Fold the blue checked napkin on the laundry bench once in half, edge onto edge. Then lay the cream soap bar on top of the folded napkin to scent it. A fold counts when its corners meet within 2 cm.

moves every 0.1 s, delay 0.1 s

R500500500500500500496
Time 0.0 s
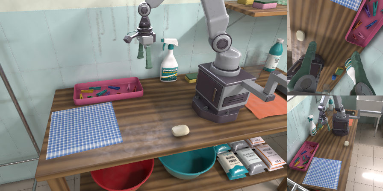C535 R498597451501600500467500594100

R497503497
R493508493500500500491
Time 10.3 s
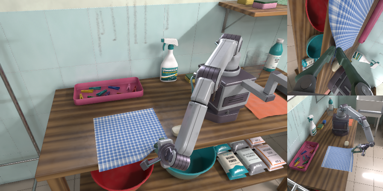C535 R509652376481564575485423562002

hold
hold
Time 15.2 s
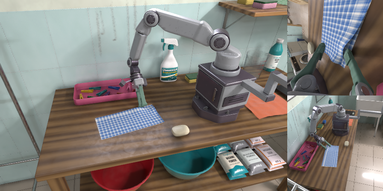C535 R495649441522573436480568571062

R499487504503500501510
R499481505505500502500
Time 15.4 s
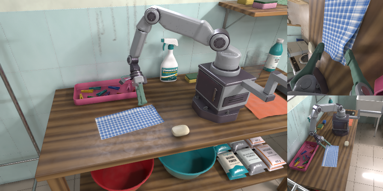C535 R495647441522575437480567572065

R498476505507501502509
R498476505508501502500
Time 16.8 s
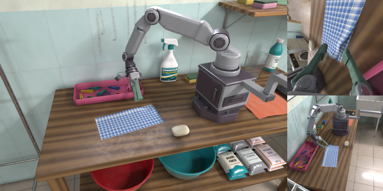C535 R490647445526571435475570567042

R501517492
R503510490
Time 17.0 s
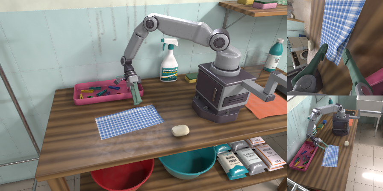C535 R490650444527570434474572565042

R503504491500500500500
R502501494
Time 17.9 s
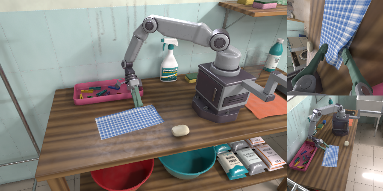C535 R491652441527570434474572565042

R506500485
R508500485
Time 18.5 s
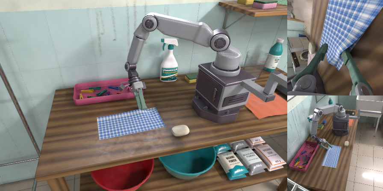C535 R497651434527570434474571566042

R515500510503500501500
R514500511503500501500
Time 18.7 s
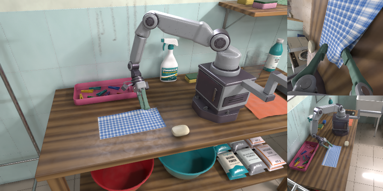C535 R500652435526571435474570566042

R512500510502500501500
R509500508502500500500
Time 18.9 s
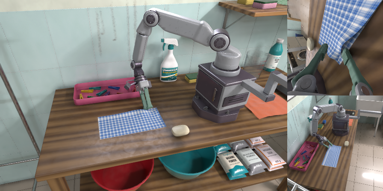C535 R503651438525573437473568568042

R505500504
hold
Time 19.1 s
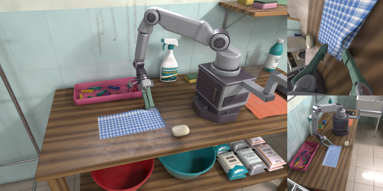C535 R505651440525574438473567569042

hold
hold
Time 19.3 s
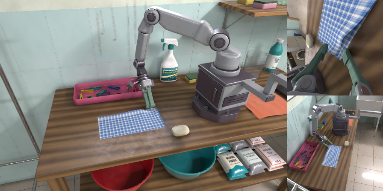C535 R505651440525574438473567569042

R502494499500503500500
R504488497500506501500
R507487491500509501500
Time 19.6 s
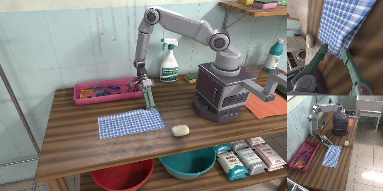C535 R506651440524574438474567570042

R510489486500511500500
R511493483499512500500
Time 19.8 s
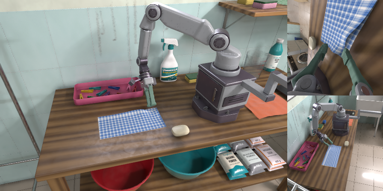C535 R507648438519575436478567571042

R510498483499511500500
R508505488500508500500
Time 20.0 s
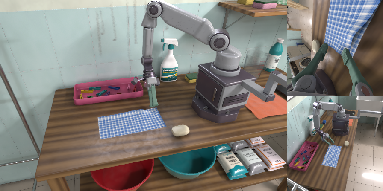C535 R509646434513574434485567573042

R504510494500505500500
R502512498500503500500
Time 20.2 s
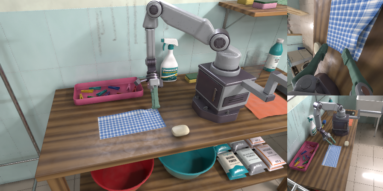C535 R511647431509574434490567574042

R501510500
R500505501
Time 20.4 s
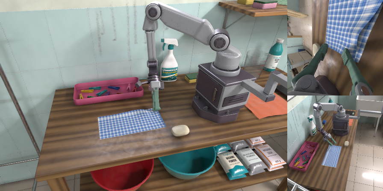C535 R512649431507574434492567574042

hold
R500500500
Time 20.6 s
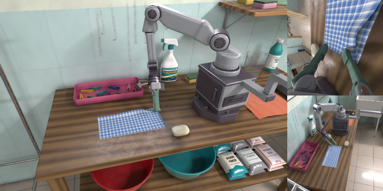C535 R512651431507574434492567574042

hold
R500499500
R497493500
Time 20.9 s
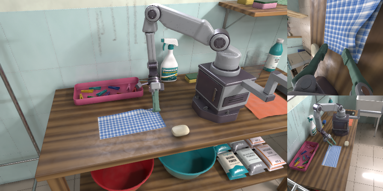C535 R512651431507574434492567574042

R492487500
R482487499500499500500
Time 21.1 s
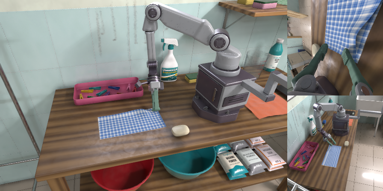C535 R511649431507574434492567574042

R472490497500497500500
R466494495500496500500
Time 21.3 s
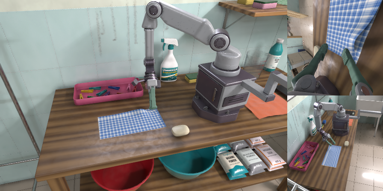C535 R506646431508575434491567574042

R464498494500496500500
R467503495499496500500
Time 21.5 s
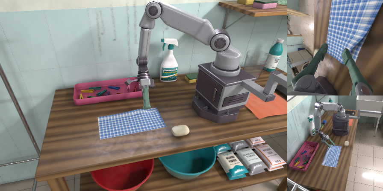C535 R498645430510575434488566574042

R472507497499497500500
R482512498
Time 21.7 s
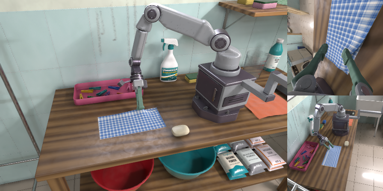C535 R490647429513574434486567573042

R492514499
R502511502
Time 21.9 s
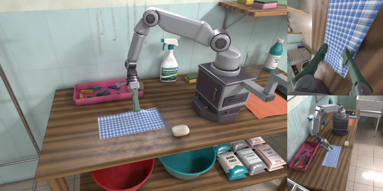C535 R488649428513574434486567573042

R511506504
R519503506500502500500
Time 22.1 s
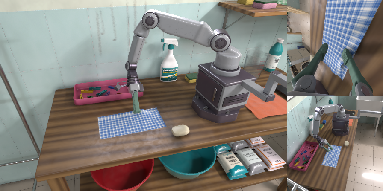C535 R490651429513574434486567573042

R523501507501503500500
R524500508501503500500
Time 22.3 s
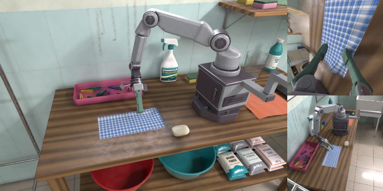C535 R495651431511574434488567573042

R525500509500502500500
R525500508500502500500
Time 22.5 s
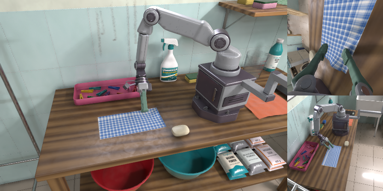C535 R501651432510574434489567574042

R525500508500503500500
R525500508
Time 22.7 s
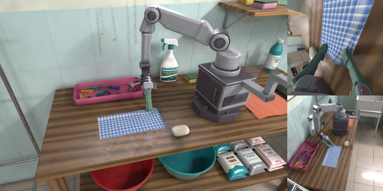C535 R505651434509574434490567574042

R524500509500502500500
R523498510
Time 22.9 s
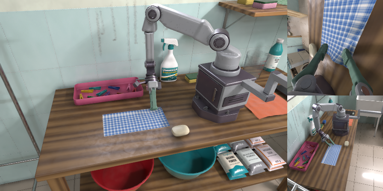C535 R510651436507574433491567574042

R521495510502500499512
R514488503504500500500
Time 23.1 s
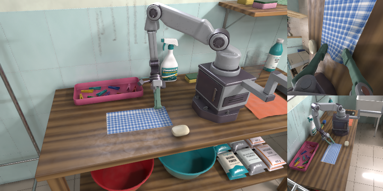C535 R515650438507574434492567574042

R507481494506500500522
R504478490507499500500
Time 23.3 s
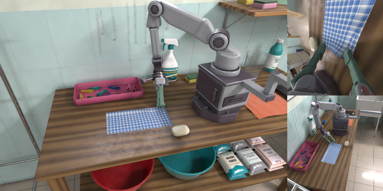C535 R518647438506577436492564576060

R503478490506499501506
R503482491505500501500
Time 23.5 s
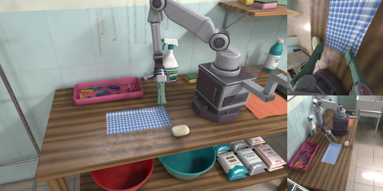C535 R519641435506581442491559581070

R502487493503500500500
R501494497
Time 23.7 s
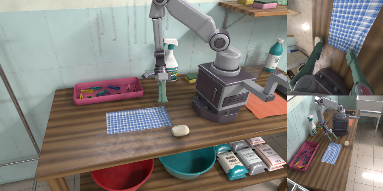C535 R519639434506583444491556582070

R500498499500500500500
hold
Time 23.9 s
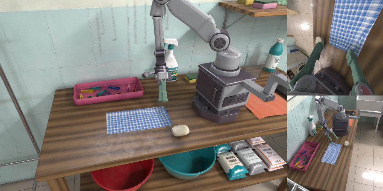C535 R519638433506583444491556582070

R500500500
R500501499
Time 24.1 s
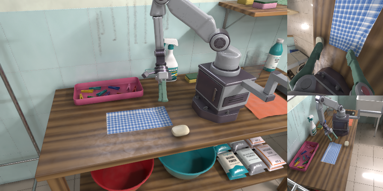C535 R519637433506583444491556582070

R500504496
R500508492
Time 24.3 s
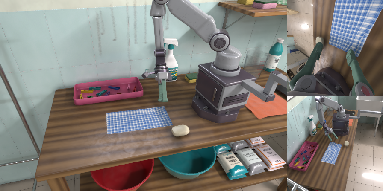C535 R519638433506583444491556582070

R500511488
R499513487
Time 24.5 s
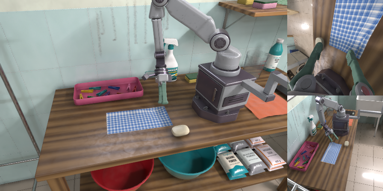C535 R519641430506583444491556582070

R499515490
R500515495
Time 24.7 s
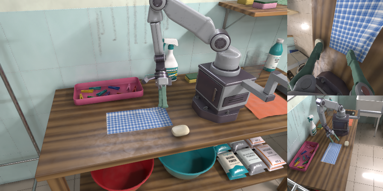C535 R519643428506583444491556582070

R500514499
R500512502
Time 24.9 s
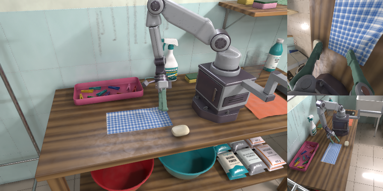C535 R519646427506583444491556582070

R500509504
R499507505
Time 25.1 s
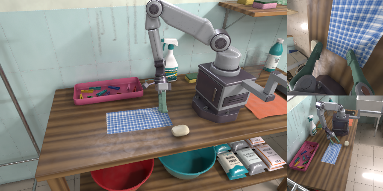C535 R519649428506583444491556582070

hold
R500501501
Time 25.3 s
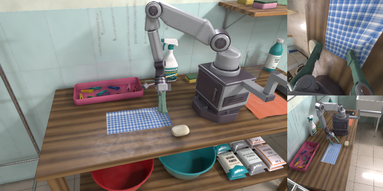C535 R519650429506583444491556582070

hold
hold
R500491500
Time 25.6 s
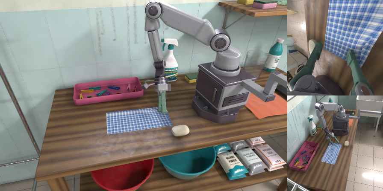C535 R519650429506583444491556582070

R500482499500500499500
R502476495501498497500
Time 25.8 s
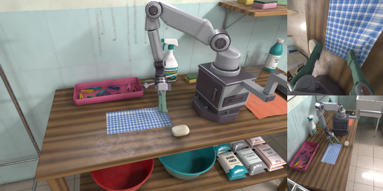C535 R519648429506583444491556582070

R506475489501496494509
R509482483502493489500
